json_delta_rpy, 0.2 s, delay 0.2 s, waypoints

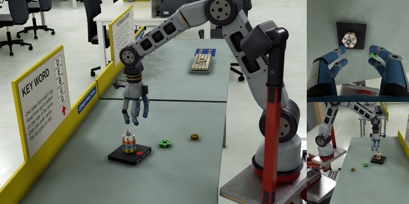R 786 186 155, 0 0 -100, 28 -96 0, 56, tips 19 -36 146, 18 36 146, -18 36 147, -18 -36 146. Base. Camera -369 1360 883, 62 -69 -38, -75 -66 -5

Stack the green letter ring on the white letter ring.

{"arm": {"position": {"x": -29.9, "y": -76.9, "z": -41.9}, "rotation": {"roll": -0.2, "pitch": 0.5, "yaw": 15.1}, "thumb": {"thumb_x": 0.0, "thumb_y": 0.2, "thumb_z": 0.0}, "index": {"index_x": 0.0, "index_y": 0.4, "index_z": 0.0}, "middle": {"middle_x": 0.0, "middle_y": 0.4, "middle_z": 0.0}, "ring": {"ring_x": 0.0, "ring_y": 0.1, "ring_z": 0.1}}, "base": {"forward": -0.1, "left": 0.4, "turn_left": 0.0}}
